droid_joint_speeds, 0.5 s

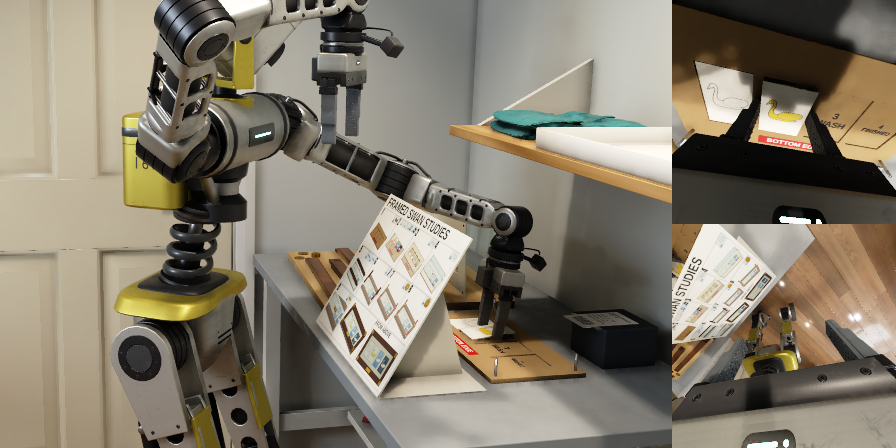R joints 147 44 -107 114 -44 97 -113, 303 -157 435, 0 0 -100, 0 -100 0, 110. L joints 56 37 -65 69 72 -89 -122, 496 252 28, -13 -8 -99, 52 -86 0, 63. Torso joints 451. Base. Camera 743 -1606 600, -29 94 -20, 95 30 3

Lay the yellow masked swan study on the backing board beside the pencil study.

[0.00, 0.00, 0.00, 0.00, 0.00, 0.00, 0.00, 0.00, -0.01, 0.00, 0.00, 0.00, -0.01, 0.01, 0.00, 0.46, 0.000, 0.000, 0.000, 0.000]
